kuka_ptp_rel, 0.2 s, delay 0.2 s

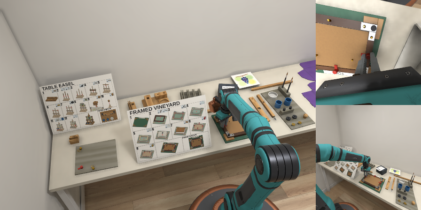R joints 7 -16 130 0 66 -31, 457 -49 821, 0 0 -100, -40 92 0, 13. Base. Camera -475 451 2008, 70 -9 -70, -20 -98 -6

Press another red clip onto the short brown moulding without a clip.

PTP_REL {A1 0.06, A2 -0.08, A3 -0.15, A4 0.00, A5 0.21, A6 -0.06}
GRIP(27.7)
